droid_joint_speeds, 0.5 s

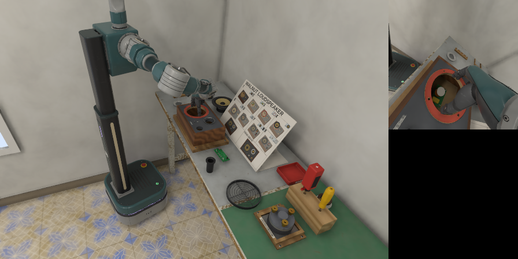R joints 62 96 -92 119 119 -44 -76, 319 -294 110, 1 1 -100, 24 97 1, 84, tips 16 -1 126, 23 98 127, 6 99 125, -10 41 66, -22 39 60. Torso joints 771. Base. Camera -392 -1242 898, 47 63 -62, 82 -57 3

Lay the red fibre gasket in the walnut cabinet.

[0.00, 0.00, 0.00, 0.00, 0.01, 0.00, -0.01, 0.00, 0.000, 0.000, 0.000, 0.000, -0.023, 0.009, 0.000, 0.002, -0.001, 0.000, 0.000, 0.000, 0.000, 0.000, 0.000, 0.000, 0.000, 0.000, 0.000]
